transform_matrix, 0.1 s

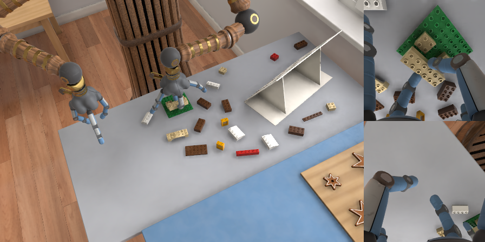R 389 -450 122, 0 0 -100, 5 100 0, 41, tips 0 -30 179, 146 0 157, 0 30 179, -146 0 157. L 434 -75 56, 0 0 -100, -100 5 0, 25, tips 0 23 178, 127 0 172, 0 -22 177, -138 0 162. Base. Camera 1342 -357 1197, -56 18 -81, 42 90 -9
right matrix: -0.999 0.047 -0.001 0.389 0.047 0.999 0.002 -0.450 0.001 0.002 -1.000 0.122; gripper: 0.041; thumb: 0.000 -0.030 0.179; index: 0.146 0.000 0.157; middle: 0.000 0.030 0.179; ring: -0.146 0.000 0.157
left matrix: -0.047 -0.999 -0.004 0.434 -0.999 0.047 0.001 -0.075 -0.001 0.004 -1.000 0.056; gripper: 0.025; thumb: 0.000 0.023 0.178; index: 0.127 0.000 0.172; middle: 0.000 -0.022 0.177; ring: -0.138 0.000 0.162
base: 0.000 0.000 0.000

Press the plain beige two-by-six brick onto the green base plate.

right matrix: -0.999 0.047 0.000 0.389 0.047 0.999 0.001 -0.450 0.000 0.001 -1.000 0.122; index: 0.147 0.000 0.156; middle: 0.000 0.031 0.179; ring: -0.147 0.000 0.157
left matrix: -0.056 -0.998 -0.016 0.432 -0.998 0.056 -0.003 -0.074 0.004 0.016 -1.000 0.042; gripper: 0.010; thumb: 0.000 0.000 0.164; index: 0.134 0.000 0.167; middle: 0.000 0.008 0.158
